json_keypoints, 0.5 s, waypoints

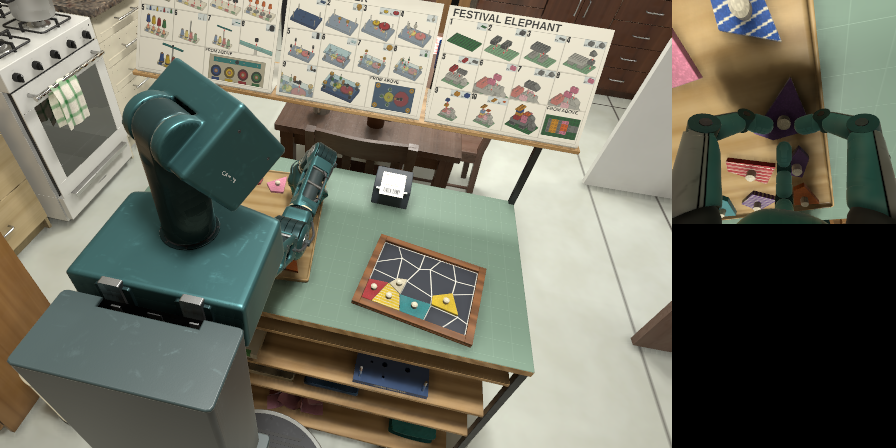R 668 12 36, 0 0 -100, -63 -78 0, 28, tips 0 -23 136, 19 11 136, -20 11 136. Base. Camera -291 -212 965, 70 9 -71, 20 -98 8
{"arm": {"points": [668.3, 11.5, 156.0, 683.5, 30.3, 35.9, 653.0, -7.3, 36.0], "thumb": [0.0, -22.5, 136.3], "index": [19.2, 11.1, 136.0], "middle": [-19.7, 11.4, 136.1]}, "base": [0.0, 0.0, 0.000]}

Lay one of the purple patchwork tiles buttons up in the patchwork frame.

{"arm": {"points": [669.0, 10.5, 132.9, 681.9, 26.6, 12.9, 655.9, -5.5, 12.9], "thumb": [0.0, -17.5, 136.3], "index": [15.2, 9.1, 136.0], "middle": [-15.7, 9.4, 136.1]}, "base": [-0.1, 0.0, 0.000]}
